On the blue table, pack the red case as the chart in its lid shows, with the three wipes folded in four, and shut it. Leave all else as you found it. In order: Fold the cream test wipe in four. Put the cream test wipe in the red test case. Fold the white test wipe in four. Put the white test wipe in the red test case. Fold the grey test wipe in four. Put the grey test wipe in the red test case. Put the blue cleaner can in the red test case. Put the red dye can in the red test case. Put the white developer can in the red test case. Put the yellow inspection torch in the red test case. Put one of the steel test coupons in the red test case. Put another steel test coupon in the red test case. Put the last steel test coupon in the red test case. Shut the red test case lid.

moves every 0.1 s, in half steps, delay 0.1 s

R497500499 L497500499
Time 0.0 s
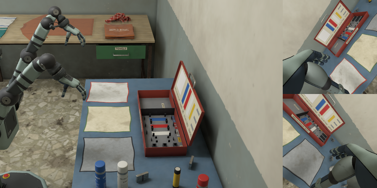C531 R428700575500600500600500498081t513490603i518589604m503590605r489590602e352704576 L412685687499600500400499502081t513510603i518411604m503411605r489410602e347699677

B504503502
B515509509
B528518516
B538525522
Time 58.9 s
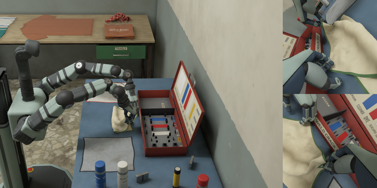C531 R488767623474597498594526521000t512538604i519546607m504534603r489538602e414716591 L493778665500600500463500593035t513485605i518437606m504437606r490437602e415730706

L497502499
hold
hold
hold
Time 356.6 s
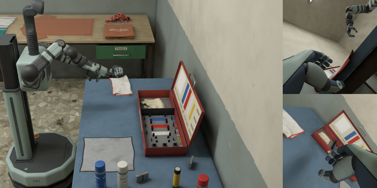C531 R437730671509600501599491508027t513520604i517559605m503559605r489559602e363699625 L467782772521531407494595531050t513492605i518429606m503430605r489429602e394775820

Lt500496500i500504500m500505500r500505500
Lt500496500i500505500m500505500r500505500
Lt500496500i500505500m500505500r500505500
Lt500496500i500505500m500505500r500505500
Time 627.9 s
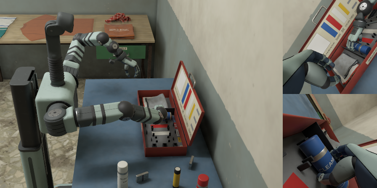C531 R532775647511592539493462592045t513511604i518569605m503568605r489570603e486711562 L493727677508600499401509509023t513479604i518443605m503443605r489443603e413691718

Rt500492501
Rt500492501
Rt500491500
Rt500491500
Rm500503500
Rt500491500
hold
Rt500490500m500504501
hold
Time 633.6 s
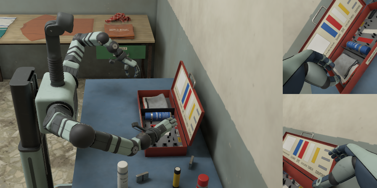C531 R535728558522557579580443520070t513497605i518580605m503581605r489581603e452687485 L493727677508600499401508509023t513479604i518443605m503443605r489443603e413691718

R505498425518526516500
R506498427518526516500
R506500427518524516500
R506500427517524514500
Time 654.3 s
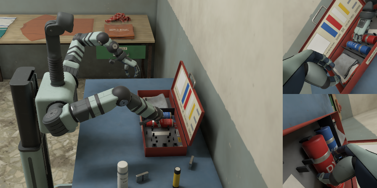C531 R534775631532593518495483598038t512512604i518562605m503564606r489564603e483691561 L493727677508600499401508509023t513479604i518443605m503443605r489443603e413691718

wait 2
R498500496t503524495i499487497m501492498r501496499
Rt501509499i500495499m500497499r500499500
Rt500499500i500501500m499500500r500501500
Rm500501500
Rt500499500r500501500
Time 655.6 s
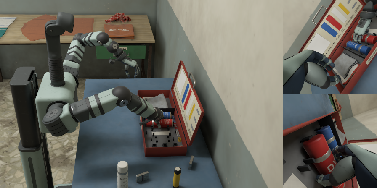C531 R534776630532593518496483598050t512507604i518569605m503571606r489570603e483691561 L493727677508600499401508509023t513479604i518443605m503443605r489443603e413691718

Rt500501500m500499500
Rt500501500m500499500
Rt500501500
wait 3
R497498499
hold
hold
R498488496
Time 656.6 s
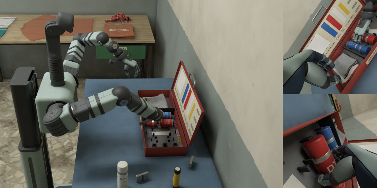C531 R534776631532593518496483598049t513508604i518570605m503570605r489570602e483690561 L493727677508600499401509509023t513479604i518443605m503443605r489443603e413691718

R498478496
R496472495
R496470495
R495466494
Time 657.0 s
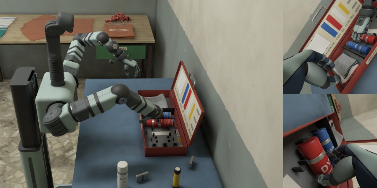C531 R533771630532593517496483598049t513508604i518570605m503570605r489570602e482688561 L493727677508600499401508509023t513479604i518443605m503443605r489443603e413691718

R494466492
R493464490
R492462488
R493462485
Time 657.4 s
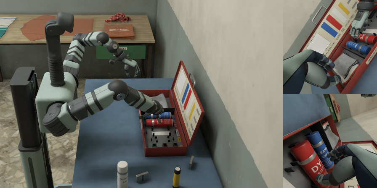C531 R532764629532593518496483598049t513508604i518570605m503570605r489570602e479682559 L493727677508600499401508509023t513479604i518443605m503443605r489443603e413691718

R492462484
R492464484
R492464484
R492464484
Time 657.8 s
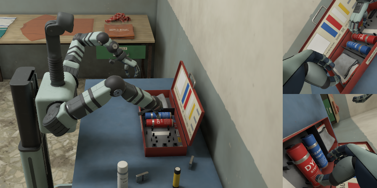C531 R531756626533593517496483598049t513508604i518570605m503570605r489570602e476675556 L493727677508600499401509509023t513479604i518443605m503443605r489443603e413691718

R494466483
R494470483
R492474484
R492476484
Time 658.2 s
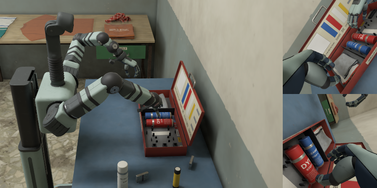C531 R530749622532593518496483598049t513508604i518570605m503570605r489570602e473670553 L493727677508600499401508509023t513479604i518443605m503443605r489443603e413691718

R494480487
R496488491
hold
hold
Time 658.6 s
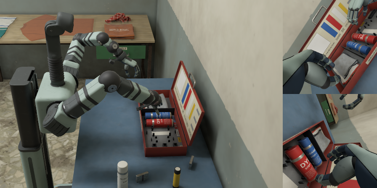C531 R529746620532593517496483598049t513508604i518570605m503570605r489570602e471667551 L493727677508600499401509509023t513479604i518443605m503443605r489443603e413691718

hold
R498490481503502505500t500497500i500503500m500503500r500504500
R496482462505506511500t500493500i500507500m500507500r500507500
R493478452506508513500t500490500i500510500m500510500r500510500
R493476451507508515500
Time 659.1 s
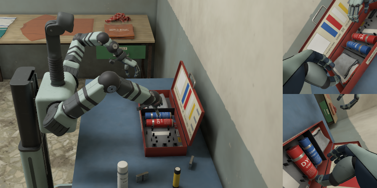C531 R529744617529594518499481598054t513506604i518573605m503573606r489574602e471666547 L493727677508600499401508509023t513479604i518443605m503443605r489443603e413691718

R494476448508508516500t500495500
R494476445508508516500
R493474442509508515500
R493476437508510518500
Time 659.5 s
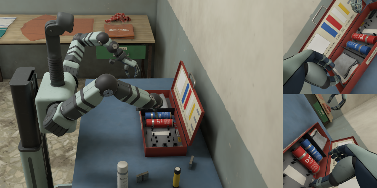C531 R528739606519596522507476597070t512498604i518580605m503580605r489581602e469664537 L493727677508600499401509509023t513479604i518443605m503443605r489443603e413691718

R494478434508510518500
R491476434508510518500
R490478432509510520500
R491480429509510520500
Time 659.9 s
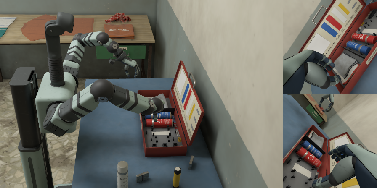C531 R526734592508596528519471594070t512498605i518580605m503580605r489581602e466664525 L493727677508600499401508509023t513479604i518443605m503443605r489443603e413691719

R492484425510510522500
R491486423510512522500
R492488420511512524500
R489492419511512524500
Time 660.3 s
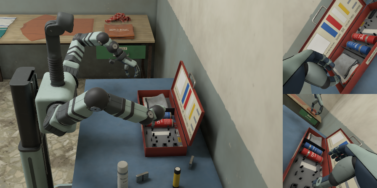C531 R524730576495594535531468590070t512498605i518580605m503580605r489581602e462666512 L493727677508600499401509509023t513479604i518443605m503443605r489443603e413691719

R492496416512514525500
R493494413512514525500
R492496411512514525500
R492496411512514525500
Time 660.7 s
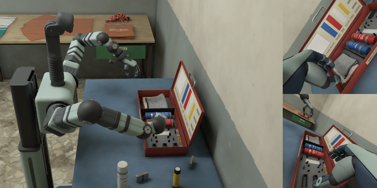C531 R522729558482588544546468583070t512498605i518580605m503580605r489581602e457672499 L493727677508600499401509509023t513479604i518443605m503443605r489443603e413691719

R491496409513514527500
R491498409513514527500
R490500412512514525500
R488500417512514525500
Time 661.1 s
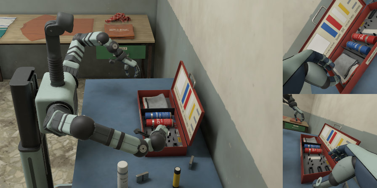C531 R520728538470578555561471573070t512498605i518580605m503580605r489581602e452682487 L493727677508600499401509509023t513479604i518443605m503443605r489443603e413691719

R485498421512512525500
R484498423512512525500
R482500429512514525500
R481502434512514525500
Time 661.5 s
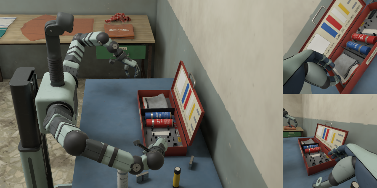C531 R518727520462565566574478564070t512498605i518580605m503580605r489581602e447692479 L493727677508600499401508509023t513479604i518443605m503443605r489443603e413691719

R475504437511512524500
R469508437511512524500
R464512442510512522500
R462518447510512522500
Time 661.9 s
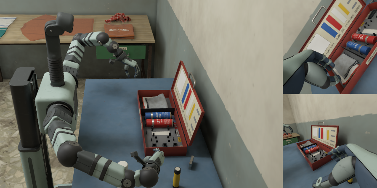C531 R513728506459551575583488554070t512498605i518580605m503580605r489581602e441700475 L493727677508600499401508509023t513479604i518443605m503443605r489443603e413691718

R463520458510512522500
R462524469509510520500
R465526486506506513500
R468530497503502507500
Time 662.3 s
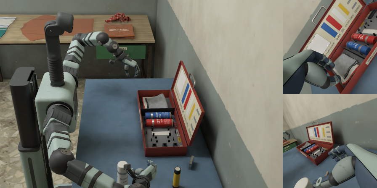C531 R505733496458538582589498546070t512498605i518580605m503580605r489581602e435706471 L493727677508600499401508509023t513479604i518443605m503443605r489443603e413691718

R470536503
R471542504
R473544508
R476540511
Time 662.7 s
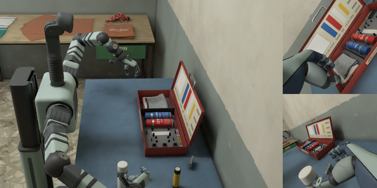C531 R499741496458536583589500545070t512498605i518580605m503580605r489581602e432708470 L493727677508600499401508509023t513479604i518443605m503443605r489443603e413691718

R486524509
hold
R496498502
hold
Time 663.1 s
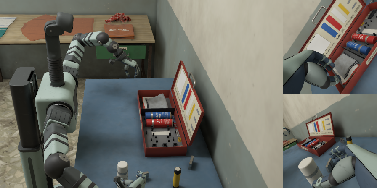C531 R496747497458536583589500545070t512498605i518580605m503580605r489581602e431709470 L493727677508600499401508509023t513479604i518443605m503443605r489443603e413691718

hold
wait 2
R497500503
hold
R497498503
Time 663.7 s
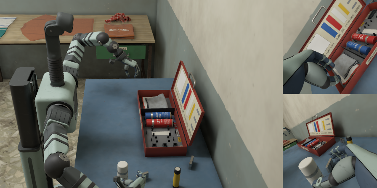C531 R496747497458536583589500545070t512498605i518580605m503580605r489581602e431709470 L493727677508600499401508509023t513479604i518443605m503443605r489443603e413691718

hold
hold
hold
R494508505
R492516510
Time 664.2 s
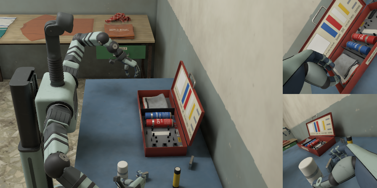C531 R496747497458536583589500545070t512498605i518580605m503580605r489581602e431709470 L493727677508600499401508509023t513479604i518443605m503443605r489443603e413691718

R491522513
R490524516
R487524519500502500500e511496506
R485524520
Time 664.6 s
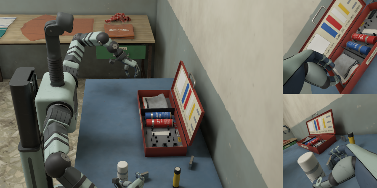C531 R494753500458536583589500545070t512498605i518580605m503580605r489581602e432709470 L493727677508600499401508509023t513479604i518443605m503443605r489443603e413691718

R486524522
R485522525
R483522525
R485520525
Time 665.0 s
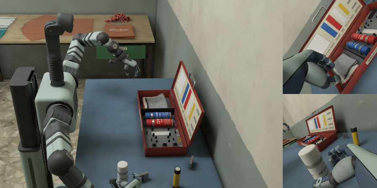C531 R491758505459536584590500544070t512498605i518580605m503580605r489581602e434707471 L493727677508600499401508509023t513479604i518443605m503443605r489443603e413691718

R485516525
R485512525
R487510524
R490508520
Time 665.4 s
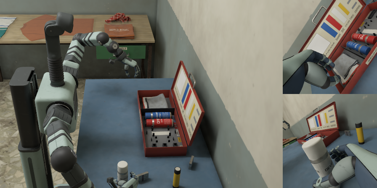C531 R488762511459536584590500544070t512498605i518580605m503580605r489581602e437704472 L493727677508600499401508509023t513479604i518443605m503443605r489443603e413691718

R492504512
hold
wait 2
Rt500503500i500497500m500497500r500496500
Rt500507500i500493500m500493500r500492500
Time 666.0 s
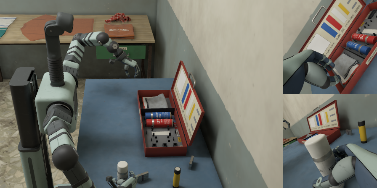C531 R488763513459536584590500544070t512498605i518580605m503580605r489581602e438702473 L493727677508600499401508509023t513479604i518443605m503443605r489443603e413691718

Rt500510500i500490500m500490500r500489500
Rt500511500i500489500m500489500r500489500
Rt500511500i500489500m500489500r500489500
Rt500511500i500489500m500489500r500489500
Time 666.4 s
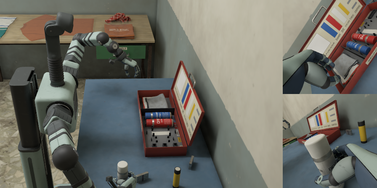C531 R488763513459536584590500544051t513507605i518571605m503571606r489570602e438702473 L493727677508600499401508509023t513479604i518443605m503443605r489443603e413691718

Rt500509500i500495500m500494500r501500500
Rt500499500i500499500m500499500r501500500
Rt501511498i500495499m500498499r500499500
Rt501521496i499489498m500494498
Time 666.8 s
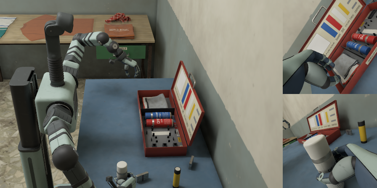C531 R488763513459536584590500544040t513511605i518564606m503565606r490565602e438702473 L493727677508600499401508509023t513479604i518443605m503443605r489443603e413691718

Rt502529492i499485496m500491497r500496500
Ri499485496r500496499
Rt502529492i500482496m501489497r500495499
hold
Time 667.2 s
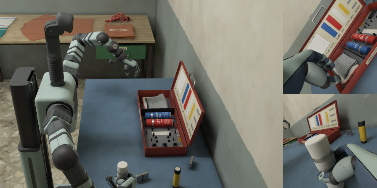C531 R488763513459536584590500544036t513514604i517563605m503564605r489564602e438702473 L493727677508600499401508509023t513479604i518443605m503443605r489443603e413691718

hold
Ri499484496
hold
hold
hold
Rt501528492m500490498r501496500
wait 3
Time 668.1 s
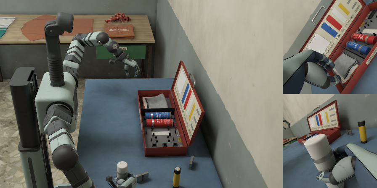C531 R488763513459536584590500544036t513514605i518562605m503563605r490564602e438702473 L493727677508600499401508509023t513479604i518443605m503443605r489443603e413691718

hold
Rt501527492i499485496
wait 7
R498482501
R498464501
R498454501t500524494i500488497m500492498
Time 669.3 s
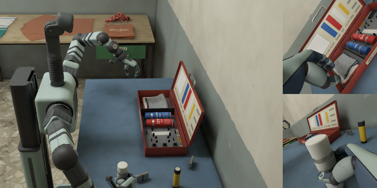C531 R488762513459536584590500544036t513514604i518561605m503563606r490564602e438701473 L493727677508600499401508509023t513479604i518443605m503443605r489443603e413691718

R498452501t499519496i500490498m500493498
R499452503t500522495i500489497m500492498
R501454502t501525494i499487497m501491498
R511452504t501528492i499486496r500495499
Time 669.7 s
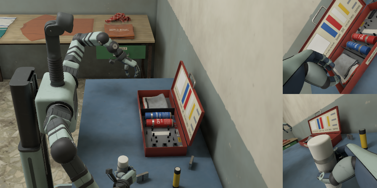C531 R488752513459536584590500544036t512513604i518561605m503563606r490564602e437694475 L493727677508600499401508509023t513479604i518443605m503443605r489443603e413691718

R520450506t502529492m501490497
R531448510i499485496e510488507
R538448511
R543454513
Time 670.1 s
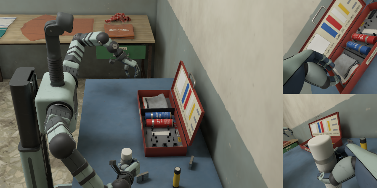C531 R492741514459536584590500544036t512513604i518561605m503563605r489563602e437690476 L493727677508600499401509509023t513479604i518443605m503443605r489443603e413691718

R542460516501500497500
R536470516499498494500
R530480517496496491500
R525484521492492484500
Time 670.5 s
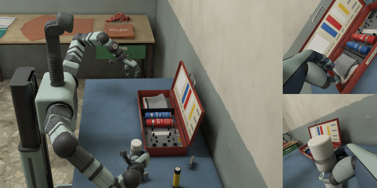C531 R502733517458537583589499545036t512513604i517561605m503563605r489563602e440691477 L493727677508600499401508509023t513479604i518443605m503443605r489443603e413691718

R523486525491488480500
R521486530490488478500
R519486535489488476500
R517486541487488477500
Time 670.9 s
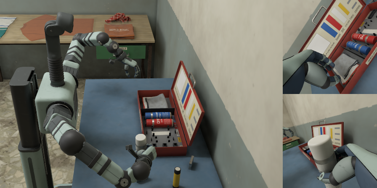C531 R508730522458548577585490552036t512513604i517561605m503563605r489563602e445689480 L493727677508600499401508509023t513479604i518443605m503443605r489443603e413691718

R516488543487488477500
R513490547489488476500
R514490549489488476500
R513490551488486475500
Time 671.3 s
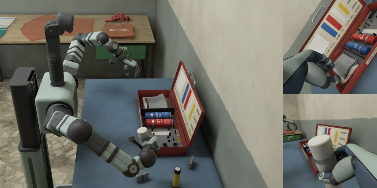C531 R512729531461562568576481562036t512513604i517561605m503563605r489563602e451682487 L493727677508600499401508509023t513479604i518443605m503443605r489443603e413691718

R512490554488486475500
R512492554489488476500
R513492556488486475500
R513492556488486475500
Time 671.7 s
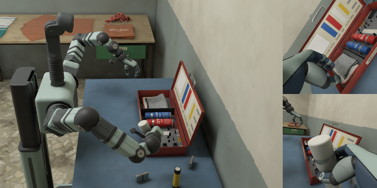C531 R515728543467574558565474571036t513513604i517561605m503563605r489563602e457674496 L493727677508600499401508509023t513479604i518443605m503443605r489443603e413691718

R511494557489486476500
R513496556489488476500
R514496555488488475500
R514498555488486475500
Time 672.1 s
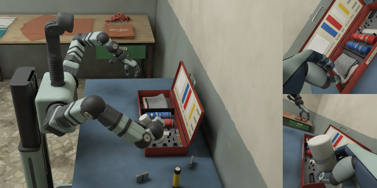C531 R519727555476584548552469580036t513513604i517561605m503563605r489563602e461668507 L493727677508600499401508509023t513479604i518443605m503443605r489443603e413691719

R513500558486486475500
R515502561486488475500
R516504563489486476500
R515508561489486476500t500530492i500486497m500491498r501495499
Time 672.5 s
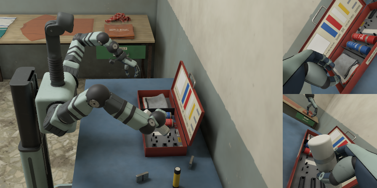C531 R523728568488592537537470588036t513513604i517561605m503563605r489563602e464664519 L493727677508600499401508509023t513479604i518443605m503443605r489443603e413691719

R515512561489488476500
R514512559489488476500
R513512558489488476500t500528492
R511514557490488478500
